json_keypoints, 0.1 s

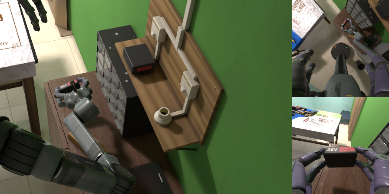R 670 -27 131, 58 64 -51, 79 -60 15, 87, tips 22 -53 176, 22 53 176, -22 53 176, -22 -53 176. L 452 27 725, 0 0 -100, 0 -100 0, 151, tips 22 88 176, 22 -88 176, -22 -88 176, -22 88 176. Camera -441 -709 1748, 60 18 -78, 40 -91 10
{"right": {"points": [599.7, -103.4, 191.8, 627.6, 5.0, 123.0, 711.7, -58.9, 139.4], "thumb": [22.1, -52.9, 175.8], "index": [22.1, 53.2, 175.7], "middle": [-22.1, 53.3, 175.6], "ring": [-22.1, -52.9, 175.7]}, "left": {"points": [451.7, 27.4, 845.2, 451.8, -58.4, 725.3, 451.5, 112.9, 725.1], "thumb": [22.1, 87.6, 175.9], "index": [22.1, -87.6, 175.9], "middle": [-22.1, -87.6, 175.9], "ring": [-22.1, 87.7, 175.9]}}

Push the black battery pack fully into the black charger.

{"right": {"points": [589.0, -96.2, 235.0, 614.1, 0.2, 153.6, 691.0, -46.9, 174.2], "thumb": [22.1, -19.1, 169.2], "index": [22.1, 3.4, 162.1], "middle": [-22.1, 4.4, 162.9], "ring": [-22.1, -2.9, 162.7]}, "left": {"points": [452.1, 27.7, 845.0, 452.2, -58.1, 725.1, 451.9, 113.2, 724.9]}}
